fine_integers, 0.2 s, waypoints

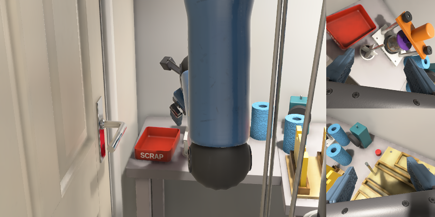R 582 -233 195, 60 49 -63, 63 -78 -1, 94. L 479 270 157, 73 8 -68, 48 -76 43, 94. Base. Camera -751 203 666, 92 11 -38, 11 -99 -1
58193,-23284,19516,-24525,-8598,-11652,9400,47865,27023,15716,25221,9685,11431,9400,0,0,0

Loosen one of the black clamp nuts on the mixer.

58077,-23377,19566,-24514,-8593,-11676,9400,47741,26938,15803,25214,9677,11458,9400,1537,288,-163
